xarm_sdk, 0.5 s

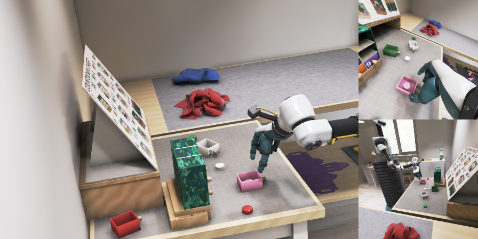R 446 -431 77, 31 -13 -94, -38 -93 1, 39, tips 15 9 125, 16 84 126, 6 44 74, -10 40 66, -21 39 60. Base. Camera 1203 589 772, -42 -81 -40, -86 50 -11
arm.set_servo_cartesian([446.3, -430.9, 77.1, 179.6, -19.8, -21.9])
arm.set_gripper_position(347)
arm.move_thumb(15.4, 9.4, 124.6)
arm.move_index(15.5, 83.5, 125.6)
arm.move_middle(6.1, 43.7, 74.2)
arm.move_ring(-10.0, 40.2, 66.2)
arm.move_little(-21.5, 39.1, 59.9)
base.move(0.0, 0.0, 0.0)

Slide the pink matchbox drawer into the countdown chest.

arm.set_servo_cartesian([446.5, -431.2, 54.8, 180.3, -20.3, -22.5])
arm.set_gripper_position(340)
arm.move_thumb(15.4, 9.9, 124.6)
arm.move_index(15.5, 83.3, 125.6)
arm.move_middle(5.8, 43.6, 74.5)
arm.move_ring(-10.3, 40.2, 66.3)
arm.move_little(-20.6, 38.7, 59.6)
base.move(0.1, 0.1, 0.0)
